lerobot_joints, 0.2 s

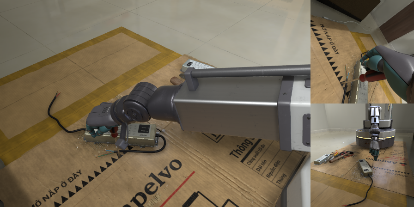R joints -17 70 150 -5 -26 -8, 744 209 107, 17 -11 -98, 90 42 11, 0, tips 15 67 117, 21 78 123, 5 43 92, -9 30 93, -18 31 59. Torso joints 10. Camera 325 434 655, 51 -53 -68, -72 -69 0
{"j1.pos": -16.7, "j2.pos": 69.9, "j3.pos": 150.0, "j4.pos": -4.7, "j5.pos": -25.7, "j6.pos": -7.9, "grip.pos": 0, "thumb_x.pos": 15.1, "thumb_y.pos": 67.0, "thumb_z.pos": 116.9, "index_x.pos": 21.4, "index_y.pos": 77.8, "index_z.pos": 123.1, "middle_x.pos": 5.1, "middle_y.pos": 43.3, "middle_z.pos": 91.6, "ring_x.pos": -8.7, "ring_y.pos": 30.1, "ring_z.pos": 92.6, "little_x.pos": -18.1, "little_y.pos": 30.7, "little_z.pos": 58.9, "t1.pos": 10.3}

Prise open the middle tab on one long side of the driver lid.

{"j1.pos": -16.4, "j2.pos": 68.7, "j3.pos": 146.1, "j4.pos": -2.3, "j5.pos": -20.5, "j6.pos": -9.1, "grip.pos": 0, "thumb_x.pos": 13.1, "thumb_y.pos": 73.9, "thumb_z.pos": 112.9, "index_x.pos": 21.3, "index_y.pos": 76.5, "index_z.pos": 122.9, "middle_x.pos": 5.0, "middle_y.pos": 40.6, "middle_z.pos": 89.7, "ring_x.pos": -9.7, "ring_y.pos": 27.7, "ring_z.pos": 90.7, "little_x.pos": -16.9, "little_y.pos": 31.0, "little_z.pos": 59.1, "t1.pos": 10.0}
